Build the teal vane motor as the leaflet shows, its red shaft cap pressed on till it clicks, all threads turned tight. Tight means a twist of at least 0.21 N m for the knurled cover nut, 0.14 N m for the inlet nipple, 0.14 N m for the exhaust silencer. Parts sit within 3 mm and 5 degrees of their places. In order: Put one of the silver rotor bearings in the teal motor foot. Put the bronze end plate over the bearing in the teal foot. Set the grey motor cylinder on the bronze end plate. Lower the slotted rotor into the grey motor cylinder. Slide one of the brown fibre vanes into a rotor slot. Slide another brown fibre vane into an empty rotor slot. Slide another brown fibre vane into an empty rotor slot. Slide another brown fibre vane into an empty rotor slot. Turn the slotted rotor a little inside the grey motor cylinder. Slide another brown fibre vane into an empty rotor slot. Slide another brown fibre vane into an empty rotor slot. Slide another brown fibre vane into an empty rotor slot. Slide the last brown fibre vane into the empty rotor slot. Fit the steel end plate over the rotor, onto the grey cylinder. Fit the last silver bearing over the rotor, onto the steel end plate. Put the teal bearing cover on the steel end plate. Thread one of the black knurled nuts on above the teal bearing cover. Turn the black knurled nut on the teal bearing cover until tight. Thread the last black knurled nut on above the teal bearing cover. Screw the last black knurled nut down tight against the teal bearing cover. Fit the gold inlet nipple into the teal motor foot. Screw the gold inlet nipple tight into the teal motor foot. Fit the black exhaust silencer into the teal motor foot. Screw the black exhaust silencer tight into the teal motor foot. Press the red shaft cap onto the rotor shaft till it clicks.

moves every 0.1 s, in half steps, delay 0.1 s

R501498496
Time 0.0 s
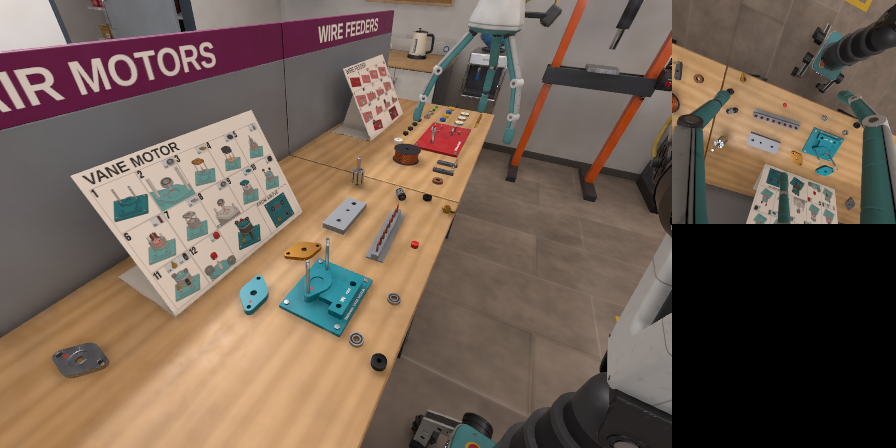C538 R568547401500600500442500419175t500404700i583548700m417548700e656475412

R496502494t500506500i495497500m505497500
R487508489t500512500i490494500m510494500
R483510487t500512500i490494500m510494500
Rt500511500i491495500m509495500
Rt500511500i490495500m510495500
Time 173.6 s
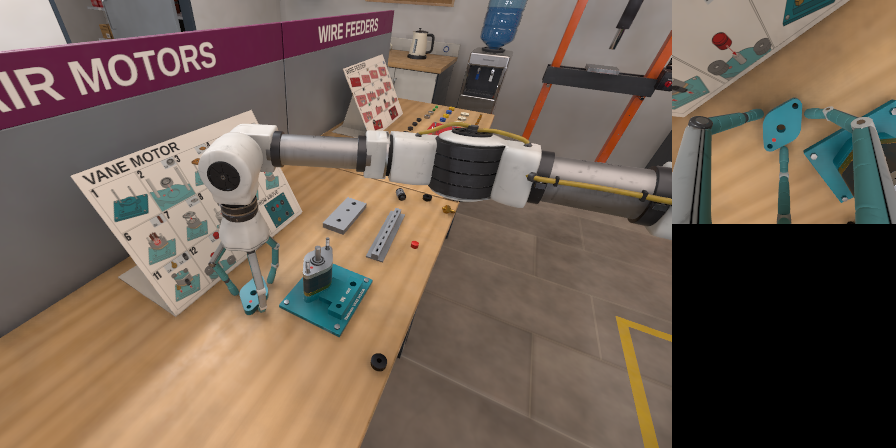C538 R465626358500600500600500495069t500459700i536521700m465520700e555551359

Ri497498499m503498499
Rt500510498i488493497m512493497
Rt500517496i479488494m521488494
Rt500519496i477487494m523486494
Rt500516496i480488495m519487495
Rt500514497i484489496m516488496
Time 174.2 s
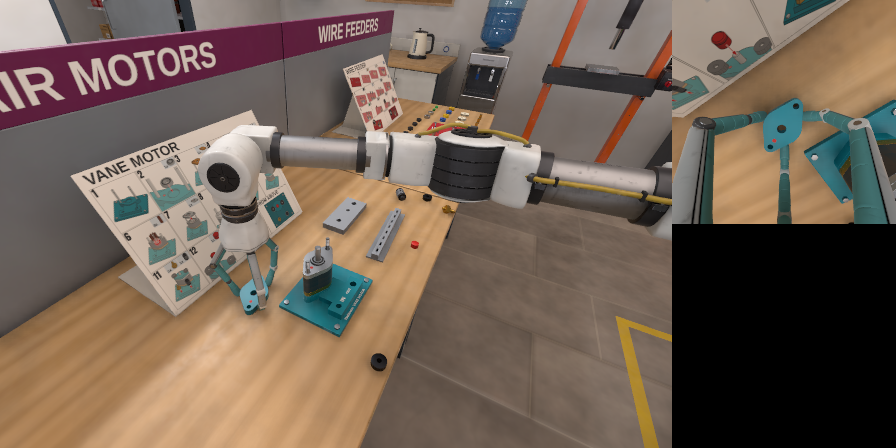C538 R465627358500600500600500495057t500465699i530518699m471518699e555551359

Rt500512498i487490497m513490497
Rt500511498i488490497m512491497
Rt500510498i489491497m511491497
Ri489491498
hold
Rt500512498m512491497
Ri488490497
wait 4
R505496498t500511498i489491497m511491497
hold
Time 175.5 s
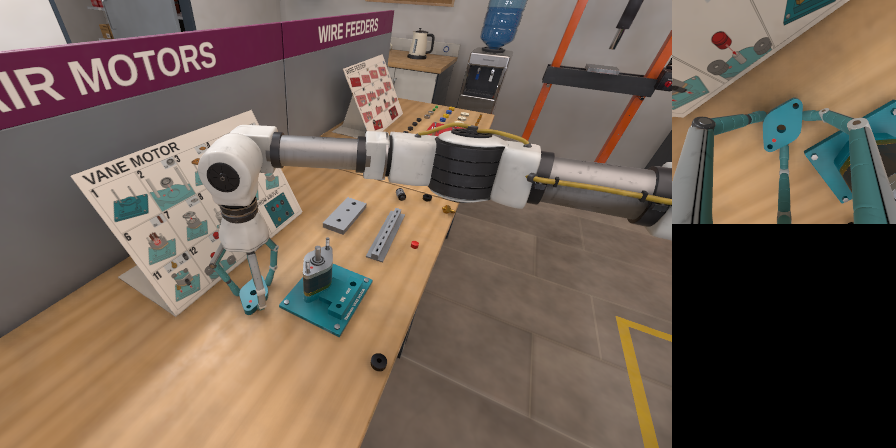C538 R465627358500600500600500495057t500464699i530517699m471517699e555551359

hold
hold
hold
R503464499i489490497m511490497
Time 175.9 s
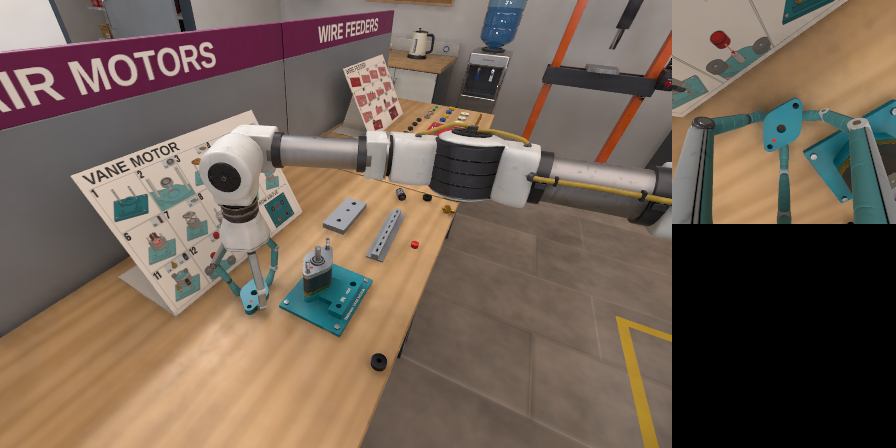C538 R466627358500600500600500495058t500464699i530517699m471517699e555551360

R503430499499502502500
R505392508499506502500
R514374518500510500500
R536364535500522500500
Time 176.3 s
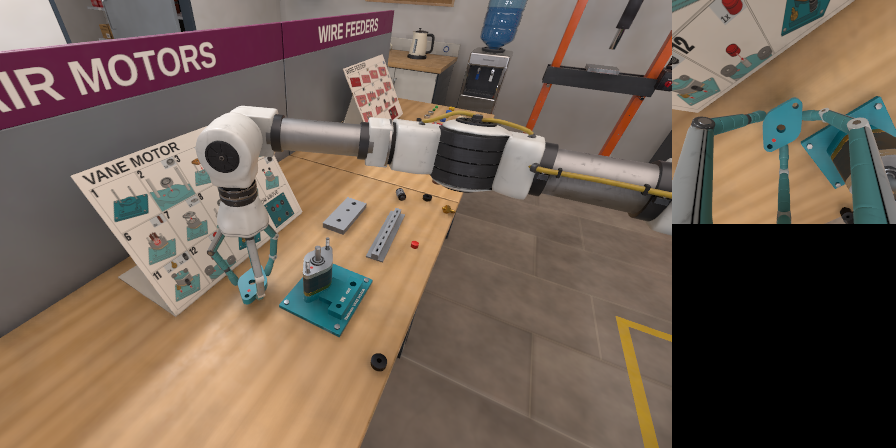C538 R466617359500600500600500494058t500463699i531517699m471517699e556548361

R562362545501532498500
R594376546500542500500
R621394537501548498500t500512498i488489497m512489497
R632428518501546498500
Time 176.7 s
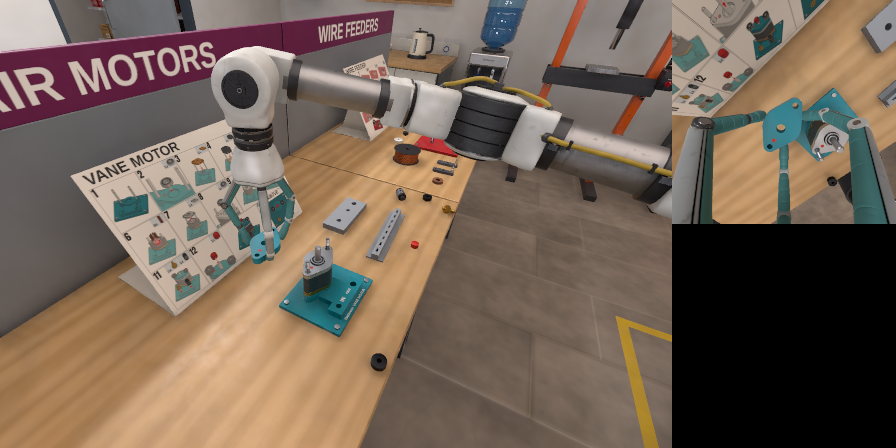C538 R473598365500600500598500480058t500463699i531517699m471517699e562538370

R630454496499540497500
R611484474499530497500
R583502461499520497500i489490497m511490497
R552518464499512497500
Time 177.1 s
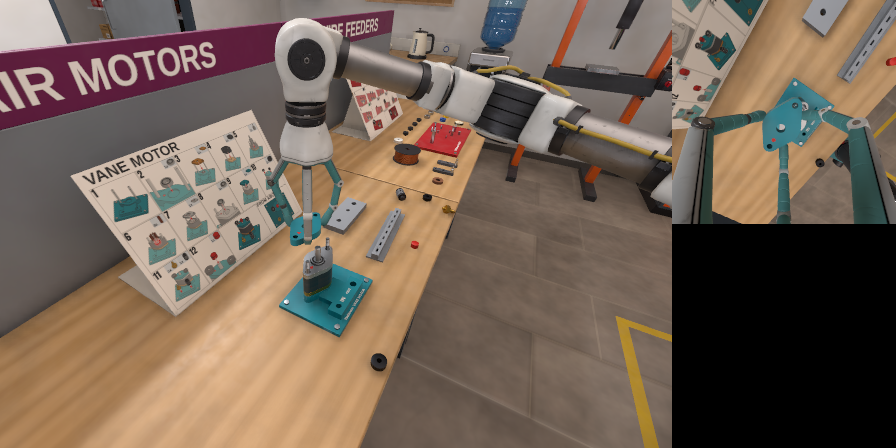C538 R494589366499600500590501457057t500463699i531516699m471516699e578537385

R526526476
R511522489
hold
hold
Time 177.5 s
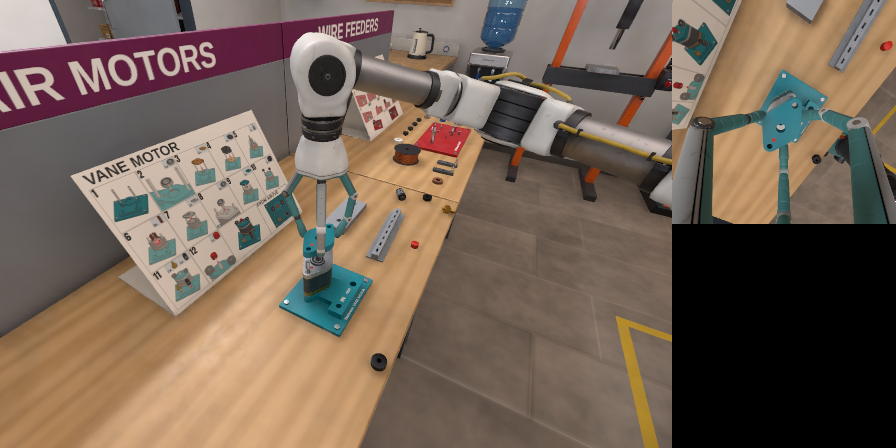C538 R499593363500600500589500453058t500463699i531516699m471516699e582540388

Rm510490497
R501498496
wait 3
R500502496
R500510496
R500516496
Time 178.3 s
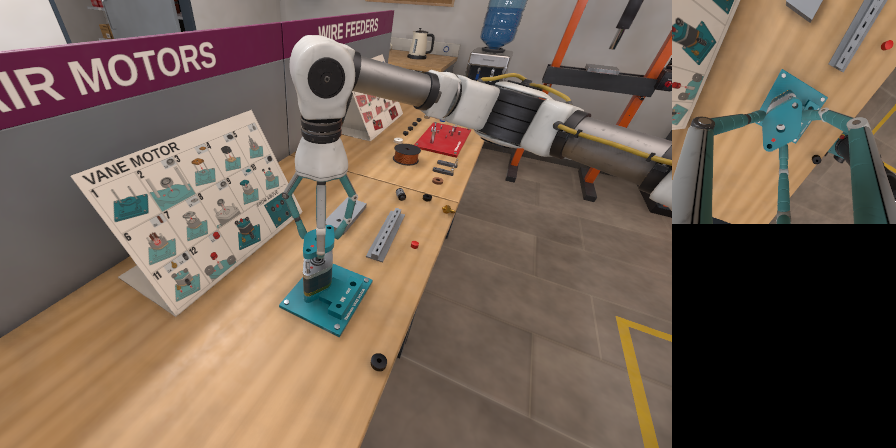C538 R499594363500600500589499453058t500463699i531516699m471516699e582540388

R499522497
R501530498
R501538498
R501540496
